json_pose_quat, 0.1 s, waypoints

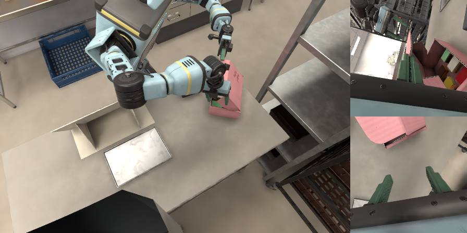R 543 -237 232, 23 4 -97, 97 -2 23, 70. L 490 43 196, 17 -98 0, -6 -1 -100, 2. Base. Camera 570 -764 1010, -20 43 -88, 93 38 -2
{"right": {"position": [0.543, -0.237, 0.232], "rotation": [0.068, 0.708, 0.696, 0.097], "gripper": 0.070}, "left": {"position": [0.490, 0.043, 0.196], "rotation": [0.041, -0.082, 0.703, -0.705], "gripper": 0.002}, "base": [0.000, 0.000, 0.000]}

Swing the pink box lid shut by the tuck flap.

{"right": {"rotation": [0.067, 0.709, 0.696, 0.097]}, "left": {"position": [0.490, 0.044, 0.197], "rotation": [0.036, -0.084, 0.702, -0.706], "gripper": 0.000}}
